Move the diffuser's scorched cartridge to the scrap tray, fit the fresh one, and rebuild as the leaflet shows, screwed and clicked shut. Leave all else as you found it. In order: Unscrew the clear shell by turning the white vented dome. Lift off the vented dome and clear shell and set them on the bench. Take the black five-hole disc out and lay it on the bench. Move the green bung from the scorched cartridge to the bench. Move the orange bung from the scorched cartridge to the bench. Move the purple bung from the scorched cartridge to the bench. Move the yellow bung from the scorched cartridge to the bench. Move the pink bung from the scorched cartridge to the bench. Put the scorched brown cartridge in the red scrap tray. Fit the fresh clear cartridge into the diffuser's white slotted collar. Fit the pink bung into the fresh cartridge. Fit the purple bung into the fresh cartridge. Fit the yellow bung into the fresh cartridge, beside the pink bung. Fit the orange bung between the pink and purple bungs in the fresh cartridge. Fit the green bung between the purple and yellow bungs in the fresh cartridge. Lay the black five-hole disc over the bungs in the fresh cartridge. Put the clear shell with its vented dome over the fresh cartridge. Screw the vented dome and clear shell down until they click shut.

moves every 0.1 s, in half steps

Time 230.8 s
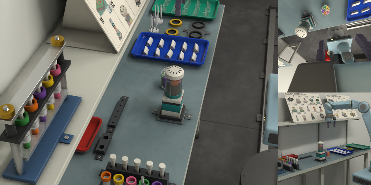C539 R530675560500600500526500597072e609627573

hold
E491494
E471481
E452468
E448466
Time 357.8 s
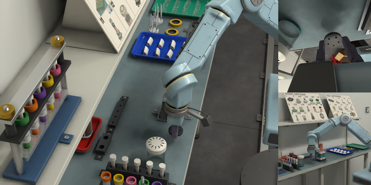C539 R525735494500600500526500596042e575653550

R496380524
R493384543500502500500
R493390559
R492404573500502498500
R489436593
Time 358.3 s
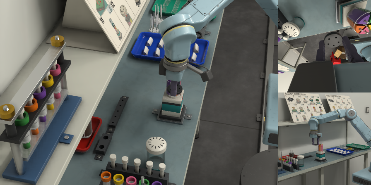C539 R524705507500600500528500596042e585642559

R488470601500502500500
R490502583
R496522548
R498520520
hold
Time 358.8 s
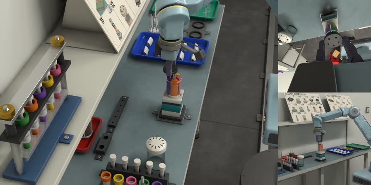C539 R522704524500600500529500596042e589638568

hold
hold
hold
R512504497500498500500
R522508494502496500500
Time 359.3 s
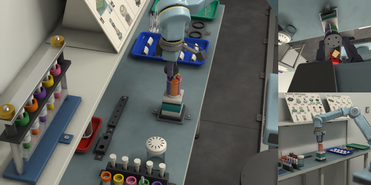C539 R523705524500600500528500596042e589638568

R518508495
R506510498
R502518500
R502522500
R500516500
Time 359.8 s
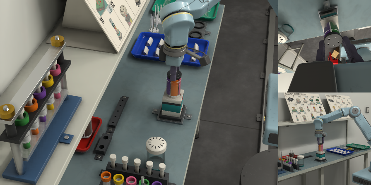C539 R525709523500600501527499596042e590637568

hold
hold
R500500500500500500510
hold
hold
hold
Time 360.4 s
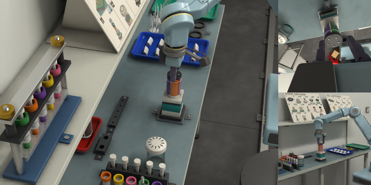C539 R525709523500600501527499596052e589638568

R500498498
R498486496e498502504
R497474490500496500518
R498470470500480500500
R498472444500458500500
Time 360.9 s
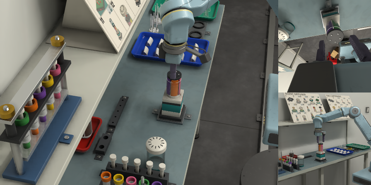C539 R524705520500600501521499598065e589638567

R496488418500432500500
R496506404500414500500
R496522396500406500500
R494532402500404500500
R491542406498402500500
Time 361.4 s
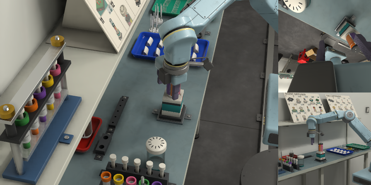C539 R523707496500600501447499585070e579648554

R489548413498402500500
R486548419500406500500e459566443
R482548423500408500500e463570441
R483550443500430500500
R489544467498458500500
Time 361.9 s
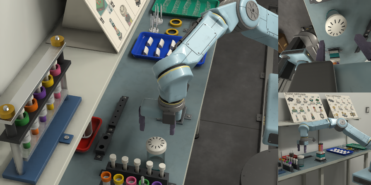C539 R520719475501600501401500517070e569665539

R495526486498482502500
R498510496
R500500500500500500500
hold
R500500500500500500500
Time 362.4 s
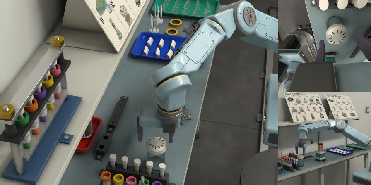C539 R519723473500600501400500509070e568667537

hold
R502504504
R502512506
R502526506
R498538504
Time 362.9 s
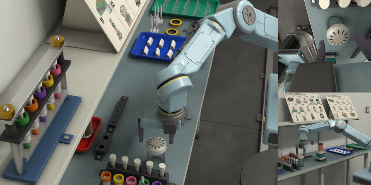C539 R519725474500600500400500509070e567667539

R494540504
R492534503
R494520500
hold
R500500500
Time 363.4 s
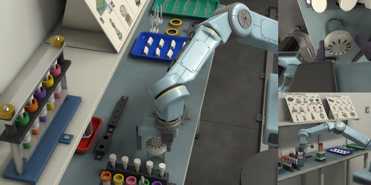C539 R518733474500600500400500509070e565670539

R500500500500500500478
hold
hold
hold
hold
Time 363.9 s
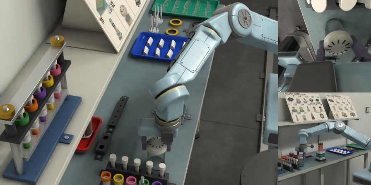C539 R518733474500600500400500509056e565670539

hold
hold
R500500500500500500490
hold
hold
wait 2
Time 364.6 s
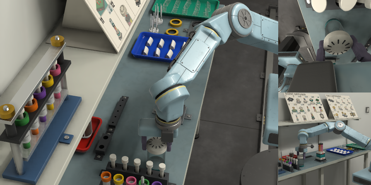C539 R518733474500600501400500509056e565670539

R503470508
R506436522
R514414549
R520412571e529432568
R523406582e534432576
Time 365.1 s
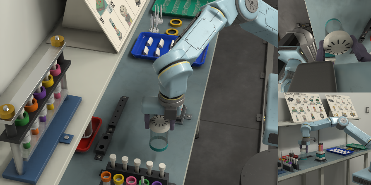C539 R521717484500600500400500509056e570659548

R525406584500500500500
R525408584
R525408586
R525416592
R530428598500498500500
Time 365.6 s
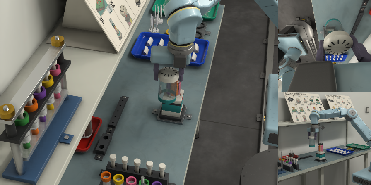C539 R526695504500600500400500509056e584642565

R530454604
R528484602
R520510575
R511524535e516494529
R503520510500500500500
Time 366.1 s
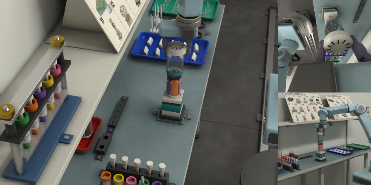C539 R533690528499600500400499508056e597633578

hold
hold
hold
hold
R498502502
R498504502
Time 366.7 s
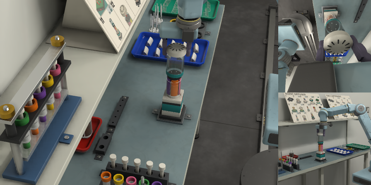C539 R533691528499600500400499508056e597633579

R498506502
R500508500
R500514500
R500520500
R500524500
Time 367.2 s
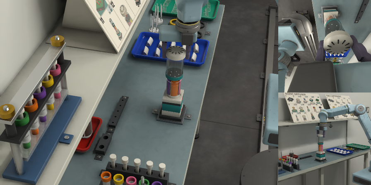C539 R533693529499600500400499508056e596634580

R500524500
R500514500
R500504500
hold
hold
